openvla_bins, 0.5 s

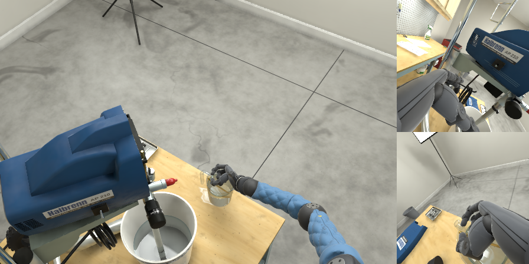R 54 191 1737, -84 29 46, 21 -62 76, 5, tips 17 31 108, 25 61 109, 6 44 75, -13 40 67. L -173 394 1056, 17 -48 86, 99 7 -16, 96, tips 17 13 122, 29 -106 123, 6 -107 125, -18 -107 121. Camera 1649, -3 -61 -79

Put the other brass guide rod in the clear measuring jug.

125 86 66 113 128 132 13 128 128 128 128 128 128 128 128 128 128 128 128 128 128 128 128 128 128 255 128 128 128 128 128 128 128 128 128 128 128 128
